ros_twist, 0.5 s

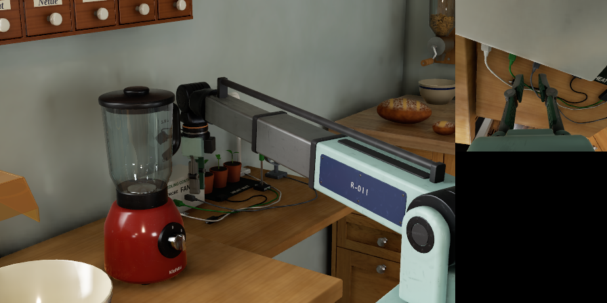R 835 -283 60, 0 0 -100, 38 -93 0, 27. Camera -327 1039 645, 60 -75 -27, -78 -62 -2

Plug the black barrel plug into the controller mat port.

twist: {linear: {x: -0.041, y: 0.012, z: -0.002}, angular: {x: 0.01, y: -0.01, z: 0.71}}
gripper: {position: 0.027}
